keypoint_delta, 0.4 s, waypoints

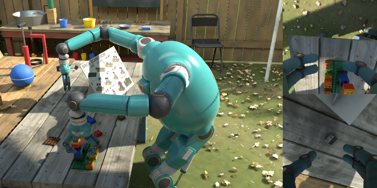R -458 781 1753, 0 100 -1, 32 -1 -95, 54, tips 0 -36 146, 12 35 146, -12 35 147. L -232 747 1013, 1 100 0, -100 1 9, 42, tips 0 31 129, 12 -29 131, -12 -29 131. Base. Camera 887, 0 43 90, 100 0 0

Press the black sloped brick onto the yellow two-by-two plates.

R500512500478499494521499506t500499500i500500500m500500500 L500500500495500500504500500t500500500i500500500m500500500
